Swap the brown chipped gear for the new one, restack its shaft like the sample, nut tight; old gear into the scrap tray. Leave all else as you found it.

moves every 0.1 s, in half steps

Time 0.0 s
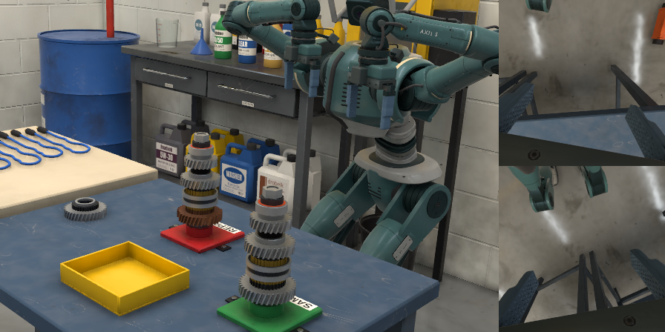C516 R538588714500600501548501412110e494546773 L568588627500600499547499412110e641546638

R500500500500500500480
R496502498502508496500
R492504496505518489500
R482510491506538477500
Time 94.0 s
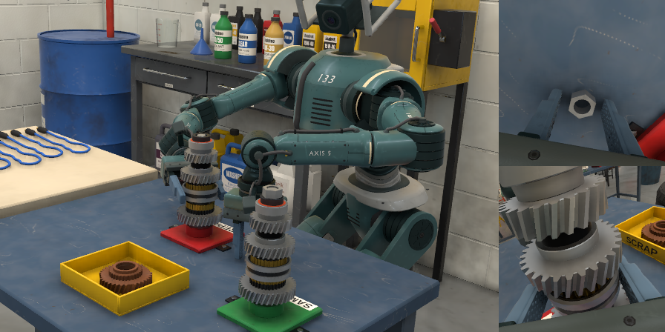C516 R481617578534526409406500465072e471604703 L506641557500600500408500538048e581582563

R500502503
R500496503
R501500502500500500520 L501498502498500501460
L501498502498500501460
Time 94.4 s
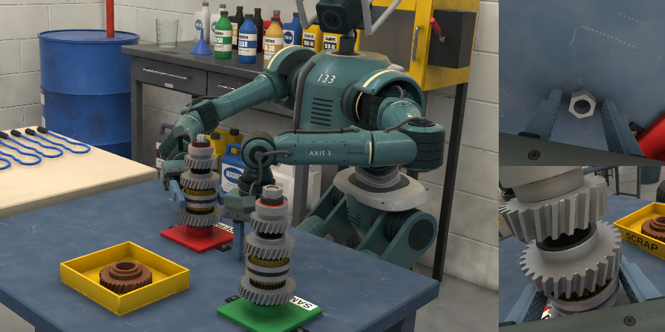C516 R481619578534526409406500465072e471605703 L506641557500600500408500538048e581582563

L500500500500500500460
L499502498502500499466
hold
hold
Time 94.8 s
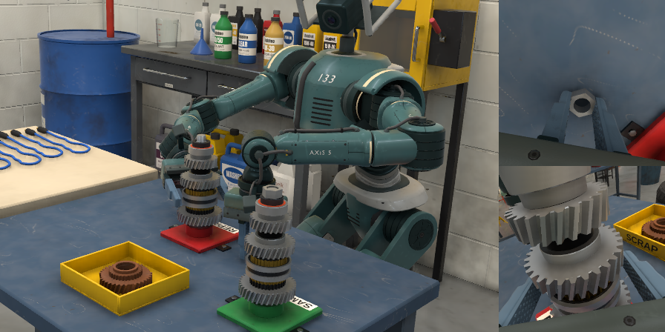C516 R481618579534526409406500465092e471605703 L506641557500600500408500538026e581582563

hold
hold
R500502500
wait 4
R499502498 L500502500
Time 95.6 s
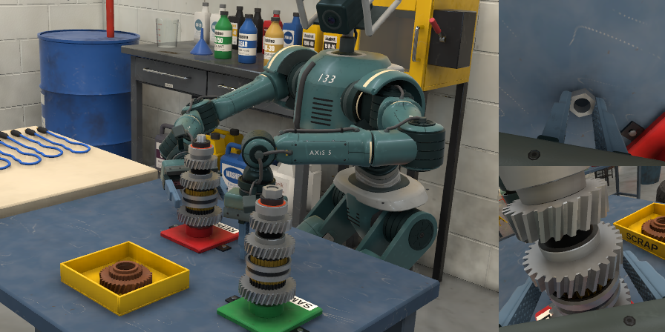C516 R481619579534526409406500465092e471605703 L506641557500600500408500538026e581582563

R500504497 L499502498
hold
hold
hold
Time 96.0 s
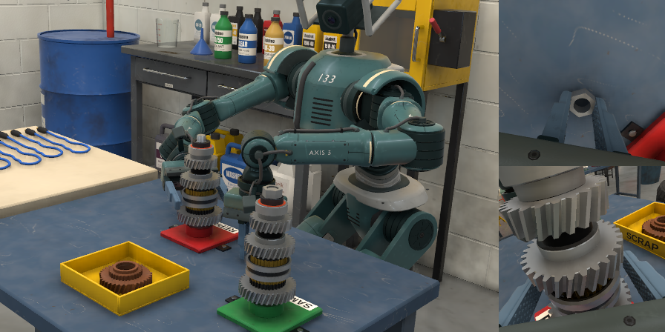C516 R482619578534526409406500465092e472606703 L506641557500600500408500538026e581582563

R496500511 L501494502500494500500
R491500524 L502482503500486500500
R481498544 L504464512500464500500
R476496561 L507450522500438500500e508480501
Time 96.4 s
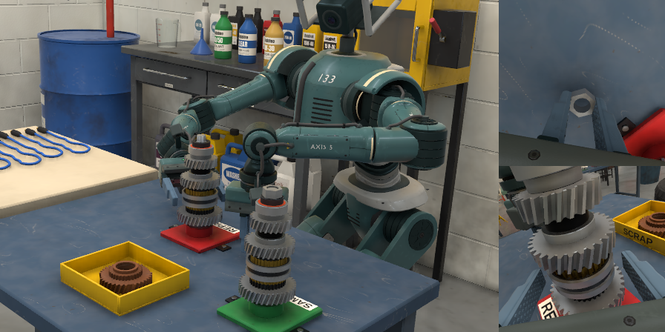C516 R479619585534526409406500465092e469606708 L506636559500600500402500521026e582581563

R470492577 L512444533499418498500
R469484586 L514444539500406497500
R466476591 L515446544502398499500
R467472590 L512448546502398499500
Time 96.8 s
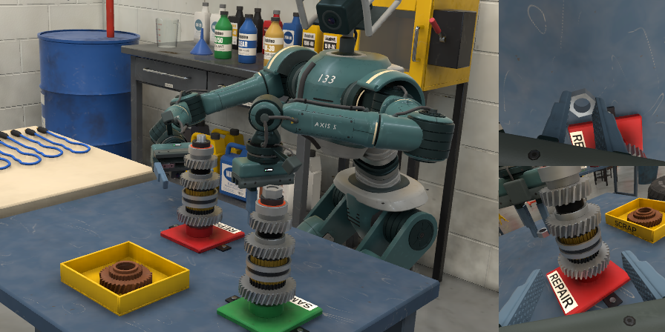C516 R473617600533526409406500465092e462605725 L509626566500600500407500463026e584578563

R474476569 L509448546502398499500
R482484546 L506448545502398499500e494478502
R493494520 L504446542500398497500e494474502
R499498508 L501444542500396497500
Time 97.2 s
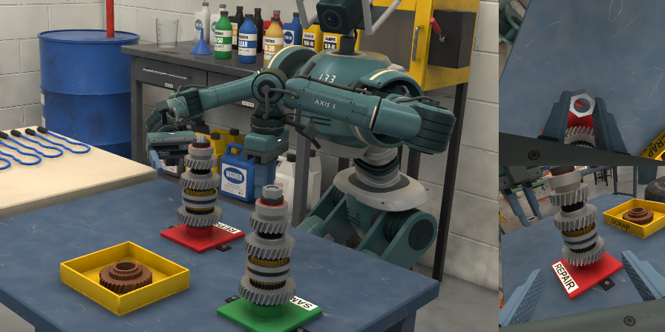C516 R469613611534526409406500465092e459604736 L510613576500600500463500407026e583574563

L496444541502396499500
L490444537500398500500
L486442535502398499500
L481440532502398499500e469464508
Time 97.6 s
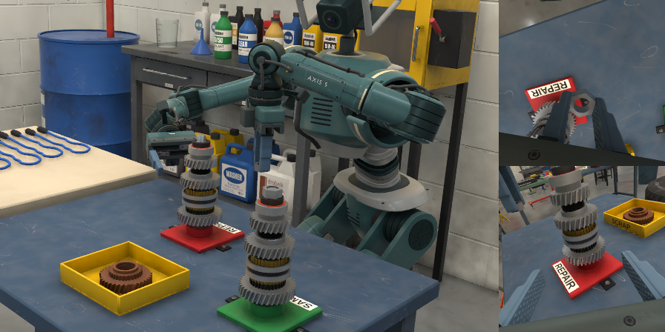C516 R469613611534526409406500465092e459604736 L508601584500600500535500406026e578569564

L475442526502398499500e464460512
L470444523499398498500e461460514
L463446518499396498500e458462517
L458448511500398500500e462448523
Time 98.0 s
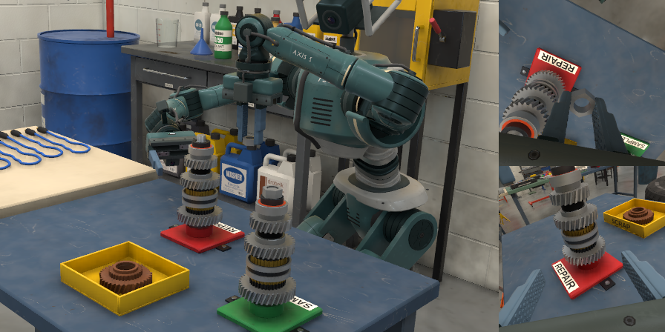C516 R469613611534526409406500465092e459604736 L501590588500600500589500455026e570561567

L452452503500398500500e463446528
L448456497500398500500e459454528
L442464493500398500500e452464529
L440472487500398500500e452472529
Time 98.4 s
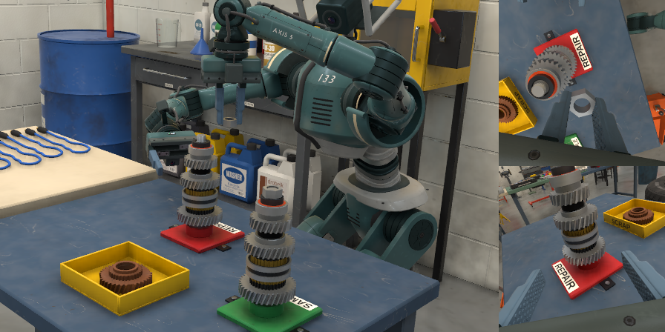C516 R469613611534526409406500465092e459604736 L490581588501600500597499526026e561551573

L440486483500400500500e453480528
L443498480500402500500e455486526
L456512481500416500500e469494518
L470518487500436500500
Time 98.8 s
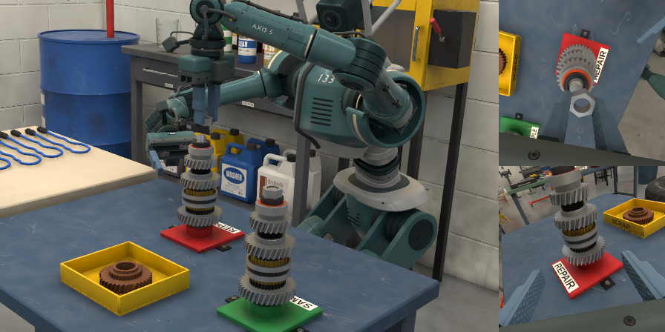C516 R469613611534526409406500465092e459604736 L480581584500600500566499575026e552548578

L485514494498464501500
L493508498498484501500
hold
hold
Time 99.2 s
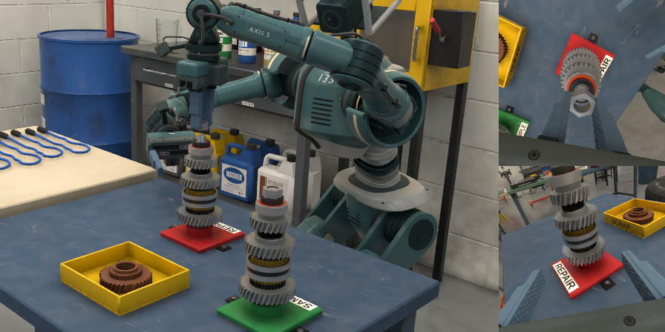C516 R469613611534526409406500465092e459604736 L478583583500600500552500586026e551548579

hold
L501502502502498499500
L503506500
L503512500499496498500
L501516502500496500500
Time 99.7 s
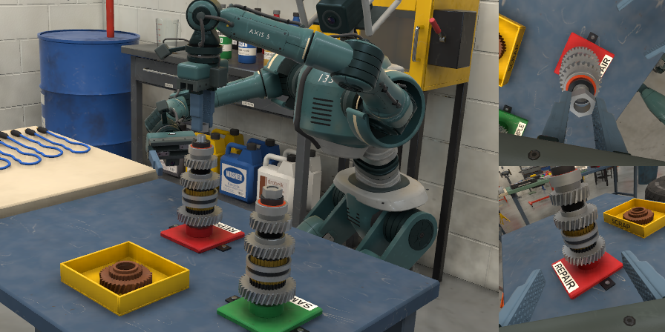C516 R469613611534526409406500465092e459604736 L479584583500600500550500586026e551549578

L500516500
L500512500
L500508500
hold
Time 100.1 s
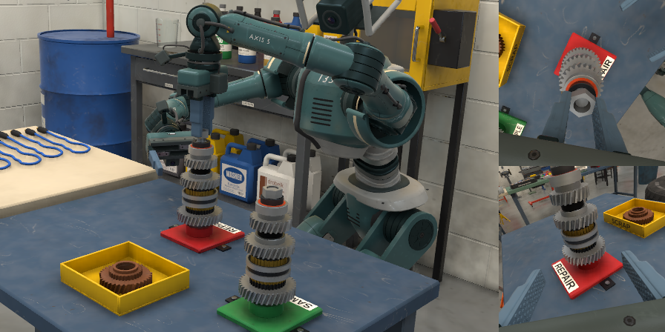C516 R469613611534526409406500465092e459604736 L479587583500600500549500587026e552550577

L501502502
L501502502502500499500
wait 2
L501502502502536499500
L501502502500574500500
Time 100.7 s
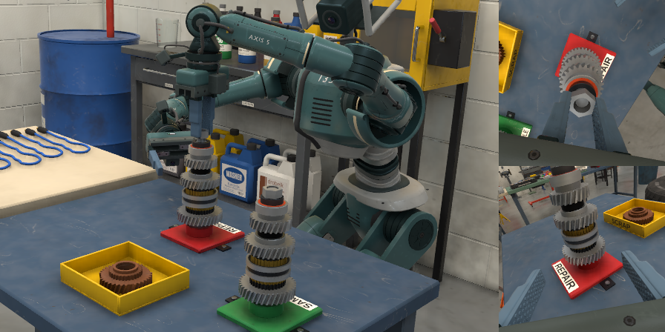C516 R469613611534526409406500465092e459604736 L479587583500600500563500578026e551550577

L501502502500600500500e498508497
L501502502500610500500
L501502502500616500500
L501502502500618500500e498510497
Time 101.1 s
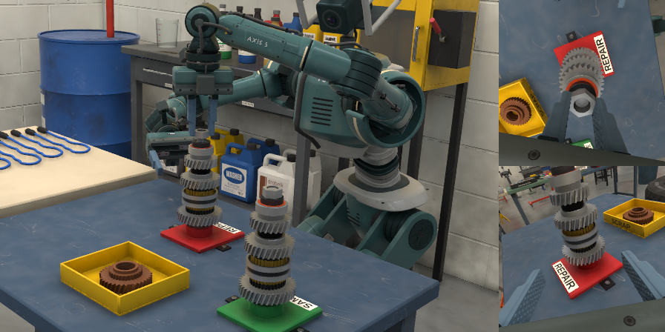C516 R469613611534526409406500465092e459604736 L478587583500600500599500511026e551553577

L501502502500616500500
L501502502501618502500
L501502502501618502500e500508497
L501502502500618503500
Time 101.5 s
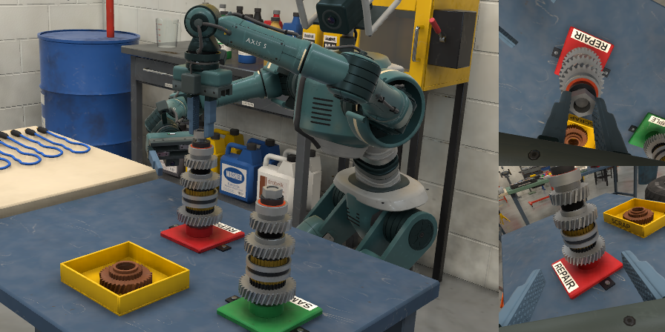C516 R469613611534526409406500465092e459604736 L478587583501600499575499434026e550554576

L501502502500618503500
L501502502501618502500
L503502500501618502500e502508496
L503502500501618502500
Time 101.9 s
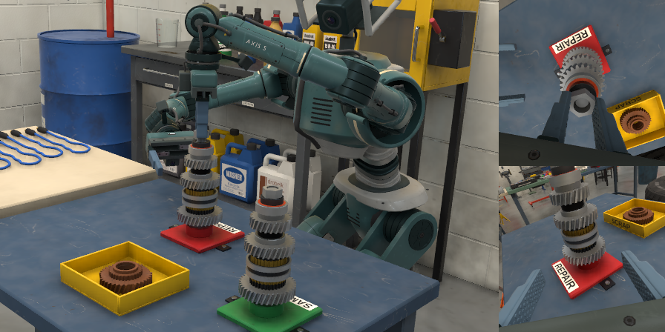C516 R469613611534526409406500465092e459604736 L478587583500600499502499400026e549556576

L503502500501618502500e504496499
L503502500501620502500e507492500
L503502500501616502500
L503502500501618502500
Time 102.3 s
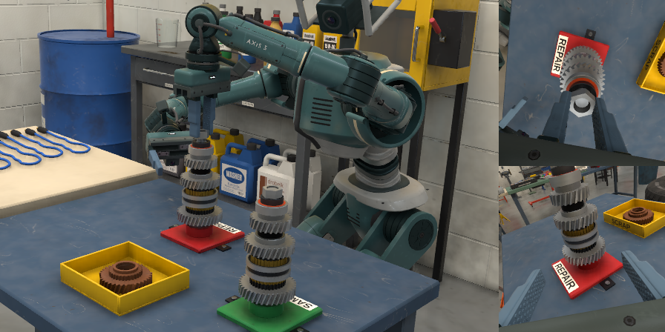C516 R469613611534526409406500465092e459604736 L478587583500600500427500431026e550556576

L503502500500616503500e502506496
L503502500500618503500
L503502500500618503500e504494499
L503502500500618500500
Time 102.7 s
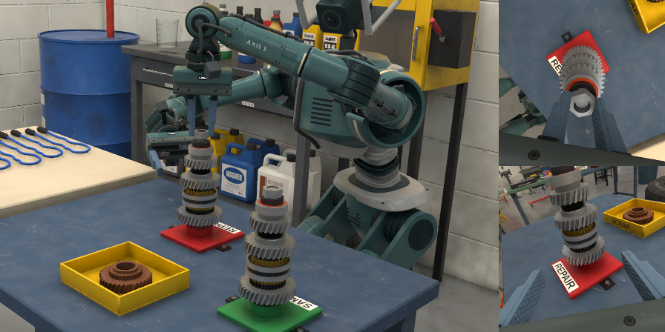C516 R469613611534526409406500465092e459604736 L478587583500600500400500508026e550556576

L503502500500618503500e502498499
L503502500500616503500
L503502500500606503500
L501502502501592502500e499506498
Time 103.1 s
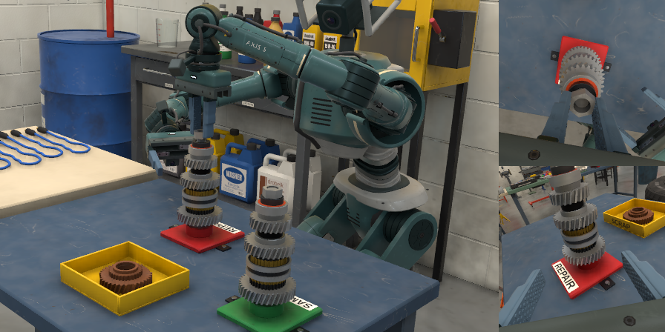C516 R469613611534526409406500465092e459604736 L478587583500600500435500576026e549557575

L501502502501556502500
L501502502500524500500
hold
hold
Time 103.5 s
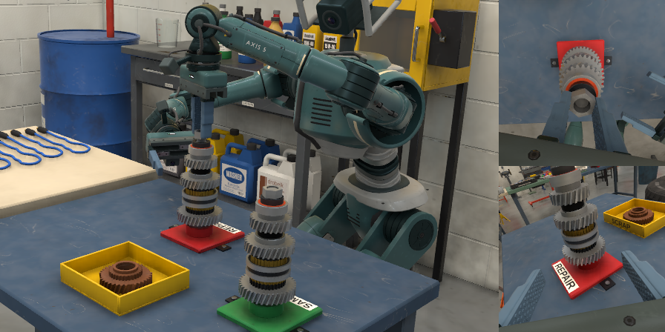C516 R469613611534526409406500465092e459604736 L479587583500600500449500586026e549557576

L501502502500500500511
hold
hold
hold
L500500500500494500500
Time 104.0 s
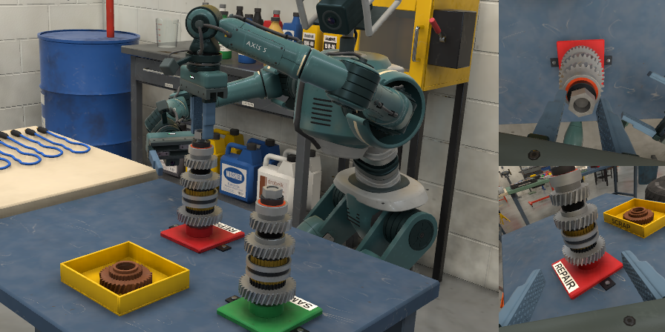C516 R469613611534526409406500465092e459604736 L479587584500600500449500586037e549557575

L500500500500464500500e507486502
L500500500502430499500e511478504
L500498500500402500500
L499500498500390500500
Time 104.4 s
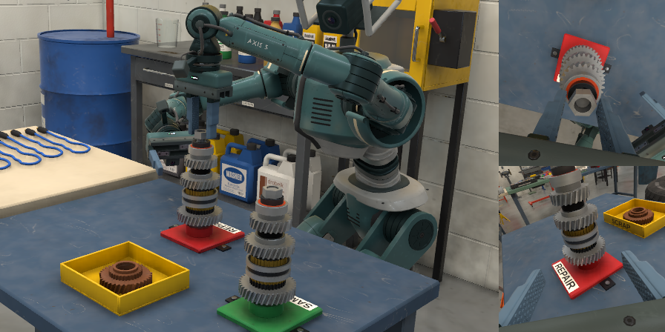C516 R469613611534526409406500465092e459604736 L479587584500600500424500565037e550554576

L499500498500384500500e504490502
L500500500502384499500
L501498502502384499500
L500500500500384497500e504488505
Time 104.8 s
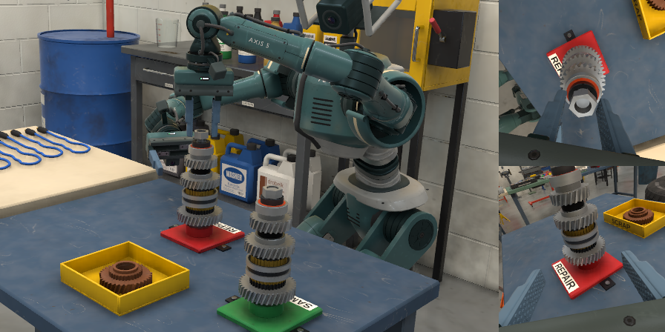C516 R469613611534526409406500465092e459604736 L479587583499600500402499478037e551553576

L500500500500382497500
L498500501499384498500
L500500500500384500500e504486505
L500500500500384500500
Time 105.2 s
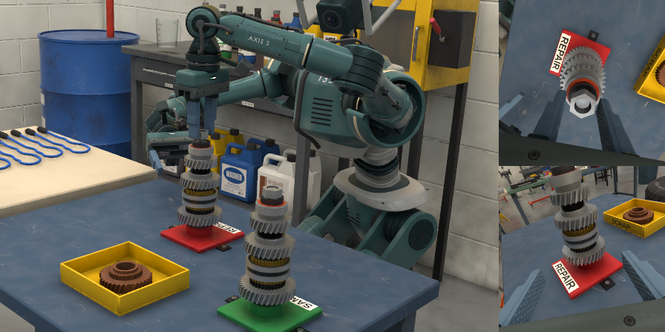C516 R469613611534526409406500465092e459604736 L479587583500600499451499413037e552550577

L500498500502384499500
L500500500502384499500e502486506
L500500500502382499500
L500500500500384500500
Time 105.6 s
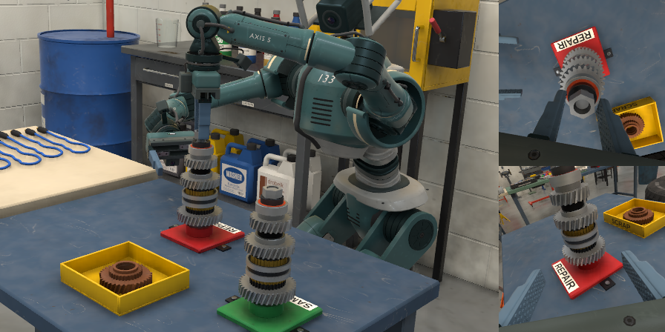C516 R469613611534526409406500465092e459604736 L479587583500600500532500405037e552547578

L500500500500384497500e503486508
L500500500500384497500
L500498500500382500500
L500500500500382500500e503486508
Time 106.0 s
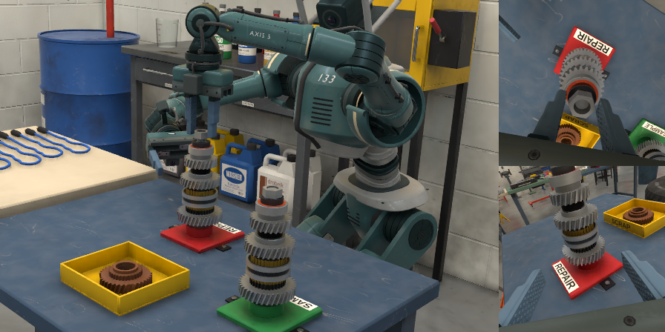C516 R469613611534526409406500465092e459604736 L479587584500600499587499450037e553545580

L502500499502384499500
L500498500502384499500
L500500500502384499500
L500500500499384498500
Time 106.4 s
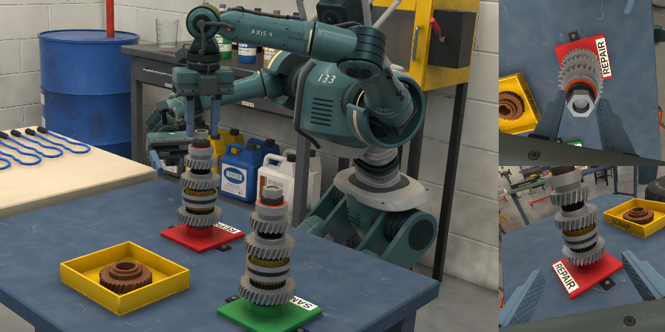C516 R469613611534526409406500465092e459604736 L479587583500600500591500541037e553542581

L500500500499396498500e502484509
L498500501500412500500
L500500500500446500500
L500500500502478499500
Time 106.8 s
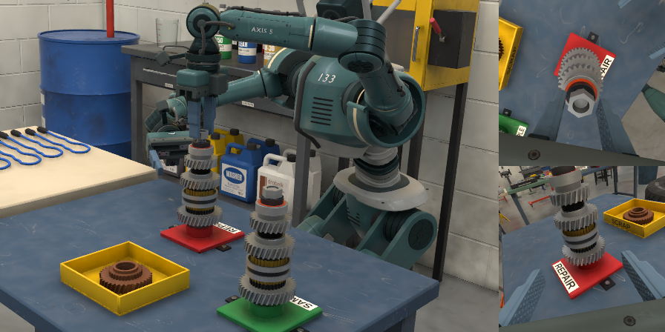C516 R469613611534526409406500465092e460604736 L479587583500600500551500586037e554540582

hold
L500500500500500500463
hold
hold
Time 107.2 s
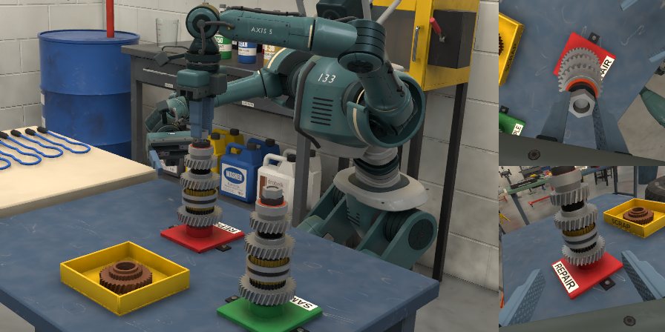C516 R469613611534526409406500465092e460604736 L479587583500600500549500587028e553540583

hold
hold
hold
L501500502500536500500
L501500502500574500500e499508496
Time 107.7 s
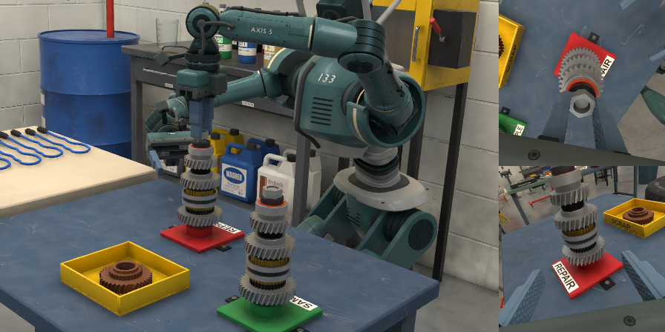C516 R469613611534526409406500465092e459604736 L478587583500600500550500586026e553541582

L501500502501602502500
L501500502501612502500
L501500502500618503500e498514491
L501500502500616503500
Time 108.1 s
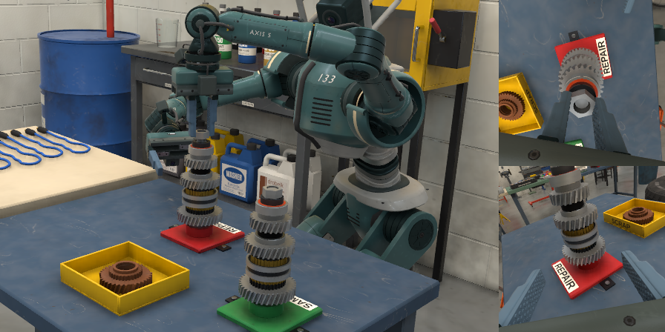C516 R469613611534526409406500465092e459604736 L479587583501600500595499531026e553543581

L501500502500616503500
L501500502501616502500e500512493
L500500500501618502500
L500500500500616503500
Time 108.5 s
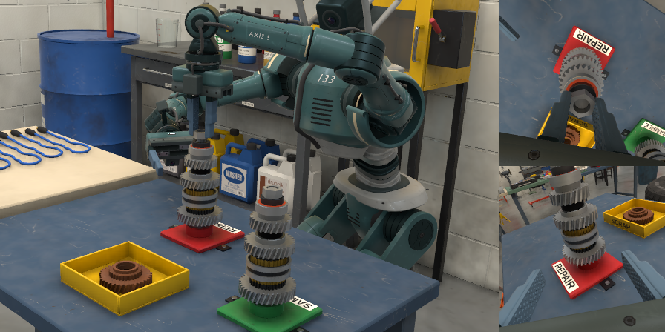C516 R469613611534526409406500465092e459604736 L479587583501600499581499442026e552546579

L500500500501616502500e501514492
L500500500501616502500
L500500500501616502500
L500500500501618502500e501512494
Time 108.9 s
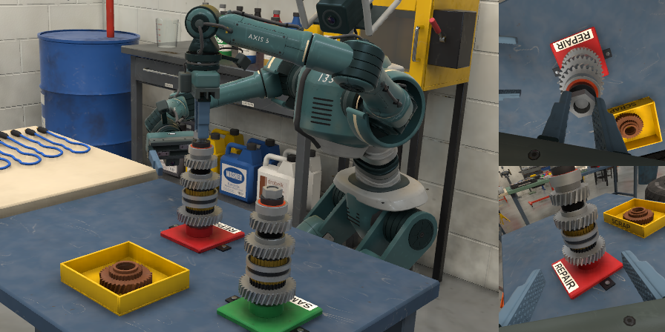C516 R469613611534526409406500465092e459604736 L479587583501600499511499401026e551549578

L500500500502616503500
L500500500502616503500
L500500500501616502500e499510496
L500500500501616502500
